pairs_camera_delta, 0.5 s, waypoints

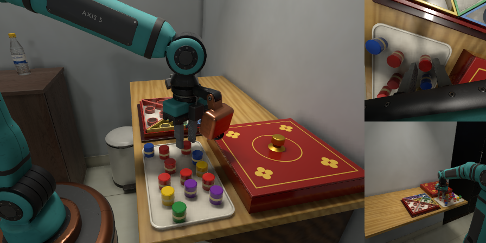R 10 50 606, 0 89 46, 74 -31 60, 33. Camera 366, 0 -89 -46

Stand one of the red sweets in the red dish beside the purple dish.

position x=+1 y=+1 z=+0 rotation rx=+0.0 ry=+0.0 rz=-0.1 grip=-9
